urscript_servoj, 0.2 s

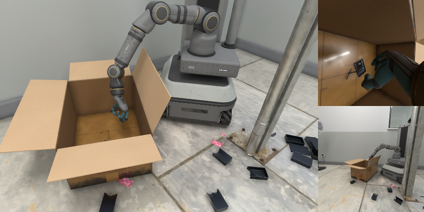R joints 59 72 8 72 -140 -34 21, 422 -367 151, 21 -43 -88, 51 82 -27, 18, tips 14 18 90, 14 61 91, 5 36 62. Torso joints 8. Camera 1143 -77 784, -80 -10 -59, -15 99 3
servoj([1.0305, 1.2555, 0.1390, 1.2593, -2.4404, -0.5993, 0.3591])
rq_move(197)
set_thumb([0.014, 0.018, 0.090])
set_index([0.014, 0.061, 0.091])
set_middle([0.005, 0.036, 0.062])
set_torso([0.008])

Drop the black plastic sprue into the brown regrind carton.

servoj([1.0480, 1.1809, 0.1419, 1.3418, -2.4341, -0.5974, 0.3457])
rq_move(181)
set_thumb([0.014, 0.016, 0.090])
set_index([0.014, 0.063, 0.091])
set_middle([0.005, 0.037, 0.061])
